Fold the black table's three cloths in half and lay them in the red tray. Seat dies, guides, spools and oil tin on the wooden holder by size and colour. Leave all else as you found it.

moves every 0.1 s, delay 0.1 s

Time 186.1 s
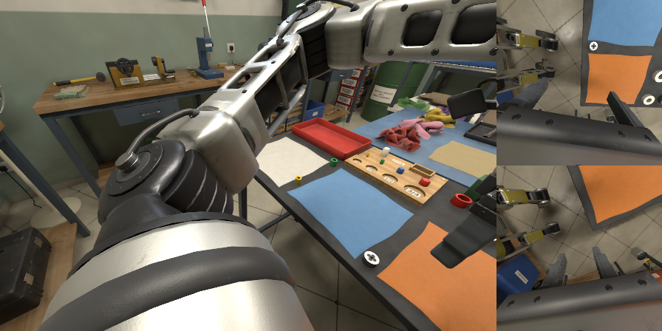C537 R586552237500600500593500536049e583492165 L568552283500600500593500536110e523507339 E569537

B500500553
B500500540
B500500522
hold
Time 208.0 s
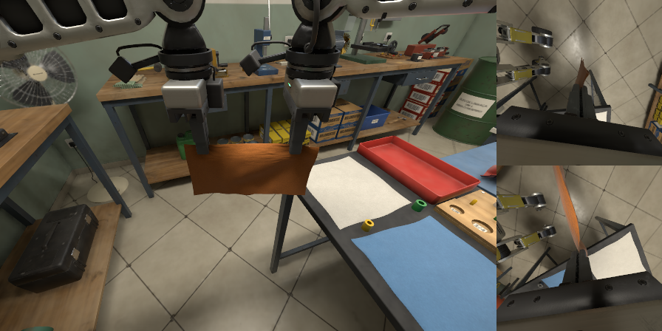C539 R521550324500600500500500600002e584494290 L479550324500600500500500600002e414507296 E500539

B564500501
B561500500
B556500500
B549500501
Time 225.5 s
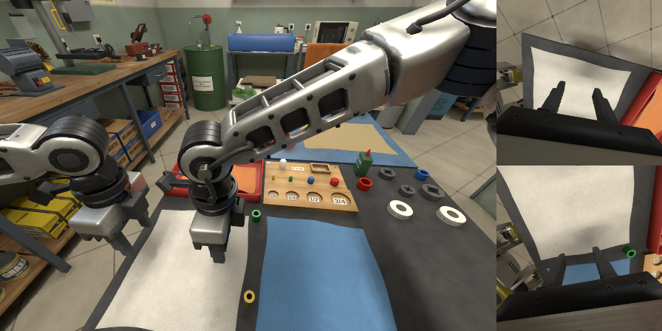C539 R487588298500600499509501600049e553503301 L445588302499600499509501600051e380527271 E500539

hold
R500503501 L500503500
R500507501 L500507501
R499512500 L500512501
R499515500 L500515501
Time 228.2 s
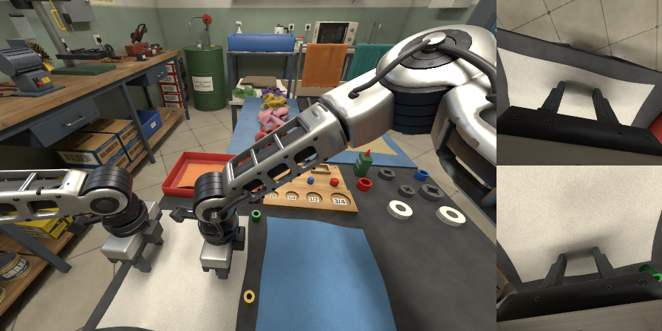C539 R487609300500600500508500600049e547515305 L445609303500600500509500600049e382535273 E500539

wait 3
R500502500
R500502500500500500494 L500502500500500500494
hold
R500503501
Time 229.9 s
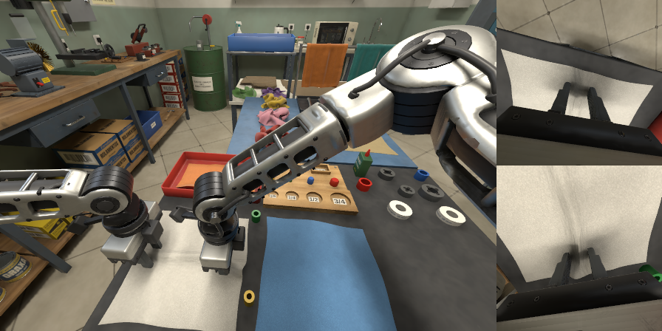C539 R487609300500600500508500600032e547515305 L445609303500600500509500600032e382535274 E500539

hold
L500503500500500500500
hold
R500503500500500500494 L500503500500500500494
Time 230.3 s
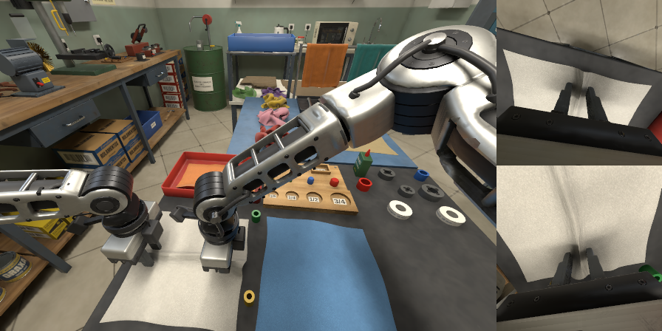C539 R487609300500600500508500600027e547515305 L445609303500600500509500600027e382535274 E500539

hold
hold
hold
R501503500500500500493 L500503501500500499494
hold
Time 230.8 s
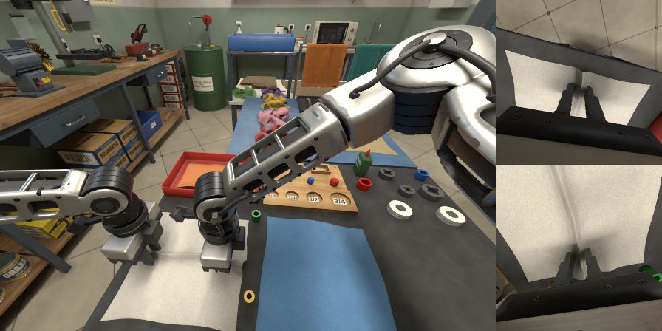C539 R487609300499600500508500600015e547515305 L445609303500600500509500600016e382535274 E500539

L499502500
hold
R501503501500500499495 L499503501500500500494
hold
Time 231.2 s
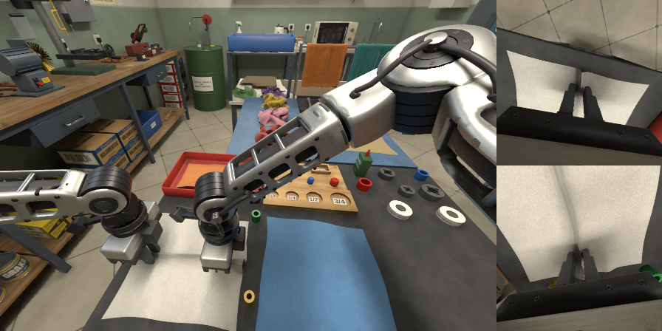C539 R487609300499600500508500600011e548515305 L445609303501600500509500600010e382535273 E500539

hold
L500502500
R501504500500500500496 L500502500500500500497
L499503501500500500497
R501503501
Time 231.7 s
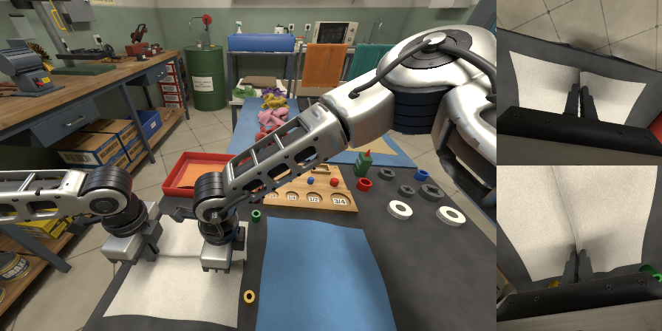C539 R487609300500600500508500600005e547515305 L445609303500600500509500600006e382535273 E500539

L499502500
R501503500500500500495 L499502500500500500495
hold
hold
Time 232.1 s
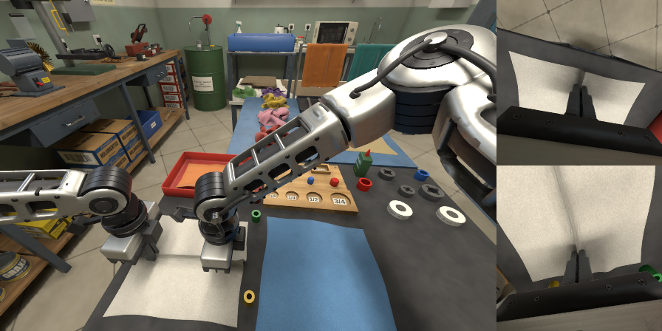C539 R487609300499600501508500600002e548515305 L445609303501600500509499600002e382535273 E500539

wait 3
R501500500 L499499500
R500496500 L499495500
R500488500 L500488500
R500481500500500499500 L500481500
R500478500 L499477500
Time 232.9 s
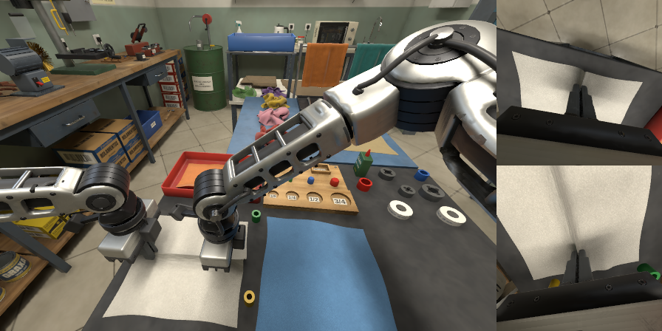C539 R487607300499600500508500600002e548513304 L445606303501600500509500600002e381534272 E500539

R500476500 L499476500499500501500
R500476500 L499476500
R500476500 L499476501
R500476500499501499500 L499476501
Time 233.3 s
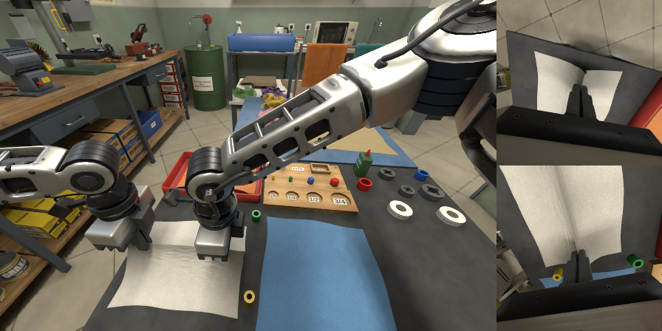C539 R487596300500600500508500600002e551508303 L445596303500600500509500600002e381530271 E500539

R500476500 L499476500
R499476500 L499476500
R500476500 L499476500
R500477502 L500477502
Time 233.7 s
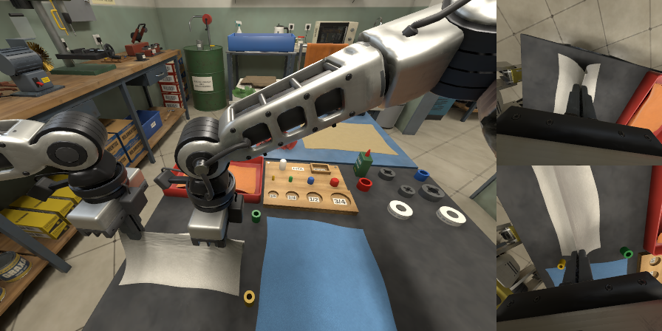C539 R486586299500600500509500600002e553503301 L444585303500600500509500600002e380527270 E500539

R501478506 L500479506
R502482513502500499500 L501482512502500500500e504491504
R503485518503500499500 L502485519503499500500e506491507
R504488524503500500500 L503488525503500500500e509491511
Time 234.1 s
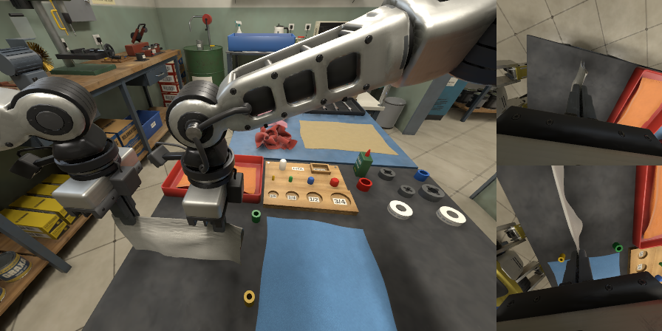C539 R487576302501600501509499600002e555499299 L444576306500600501509499600002e381523271 E500539

R505489529504500500500 L504490529503500500500
R505490530504501499500 L505490531504500500500
R505491530504501499500 L504490530505500500500
R505491530504500499500e500497498 L504491530505500500500
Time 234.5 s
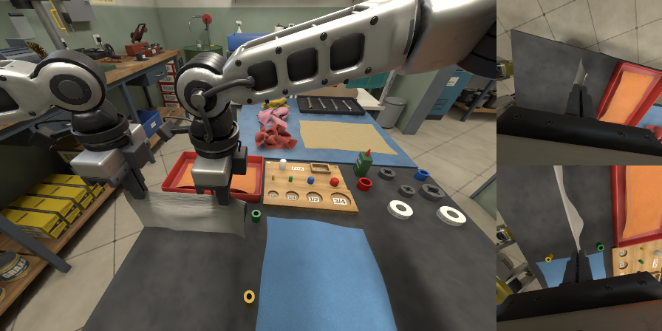C539 R489571314501600506509494599002e557499299 L446571318500600505508495600002e385520276 E500539

R505490530504500499500 L505491530504500500500
R505489529504500500500 L504490530504501500500
R505490529504500500500 L504490531505501499500
R505491530505500499500 L505490531505500499500
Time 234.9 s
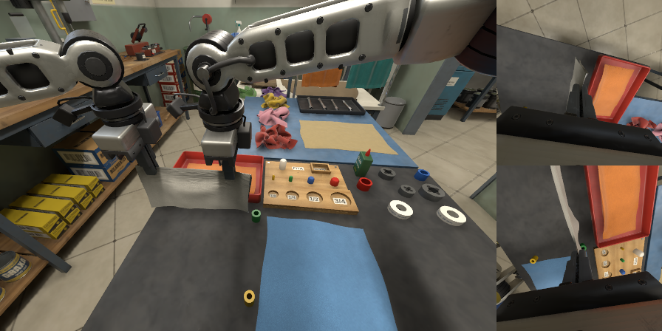C539 R491566327502599511509489599002e557498299 L448566331501599511509489599002e390519282 E500539

R505491530505500499500 L504490530504500500500
R505491530504500500500 L504491530504500500500e514493511
R505492529504501500500 L504492530505500500500
R504495528504501499500 L503496529505500500500
